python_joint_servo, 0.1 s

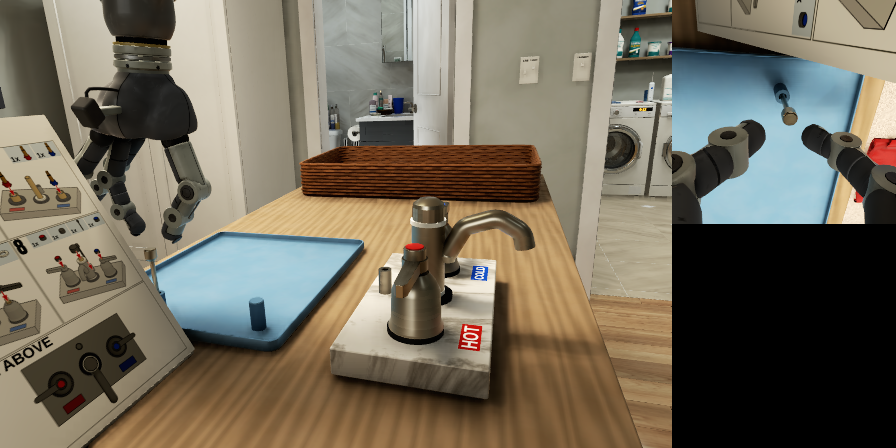R joints 3 49 24 70 -41 67 -3, 777 135 972, 12 1 -99, 98 14 12, 28, tips 0 -27 176, 30 122 160, 0 24 178, -30 119 162. Torso joints 778. Base. Camera 328 537 1117, 43 -86 -28, -90 -43 -5
arm.servo_j([0.045, 0.857, 0.419, 1.227, -0.717, 1.169, -0.046])
arm.gripper.move(0.028)
arm.move_thumb(0.000, -0.027, 0.176)
arm.move_index(0.030, 0.122, 0.160)
arm.move_middle(0.000, 0.024, 0.178)
arm.move_ring(-0.030, 0.119, 0.162)
torso.move(0.778)
base.move(0.000, 0.000, 0.000)

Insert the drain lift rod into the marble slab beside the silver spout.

arm.servo_j([0.047, 0.878, 0.429, 1.205, -0.721, 1.153, -0.092])
arm.move_index(0.030, 0.125, 0.156)
arm.move_ring(-0.030, 0.124, 0.157)
